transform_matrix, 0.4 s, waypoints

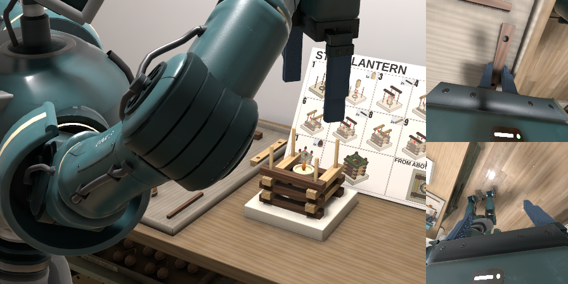R 312 -279 507, 0 0 -100, 0 -100 0, 110. L 122 451 24, -1 1 -100, -81 -59 1, 20. Base. Camera 17 -953 799, 23 87 -44, 96 -26 -1
right matrix: 1.000 0.000 0.000 0.312 0.000 -1.000 0.000 -0.279 0.000 0.000 -1.000 0.507; gripper: 0.110
left matrix: 0.588 -0.809 -0.012 0.122 -0.809 -0.588 0.007 0.451 -0.013 0.006 -1.000 0.024; gripper: 0.020
base: 0.000 0.000 0.000

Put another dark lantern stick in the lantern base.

right matrix: 1.000 0.000 0.000 0.312 0.000 -1.000 0.000 -0.279 0.000 0.000 -1.000 0.506
left matrix: 0.588 -0.809 -0.013 0.124 -0.809 -0.588 0.007 0.449 -0.013 0.006 -1.000 0.037; gripper: 0.000
